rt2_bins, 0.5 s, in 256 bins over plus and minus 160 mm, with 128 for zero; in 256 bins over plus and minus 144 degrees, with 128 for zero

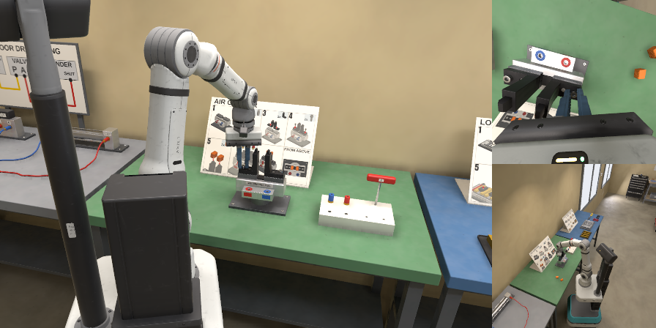R 387 -244 138, 0 -1 -100, 5 100 -1, 12. Base. Camera -727 -76 678, 89 -14 -43, -15 -99 2

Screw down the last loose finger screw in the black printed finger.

0 128 128 128 128 128 116 255 128 128 128
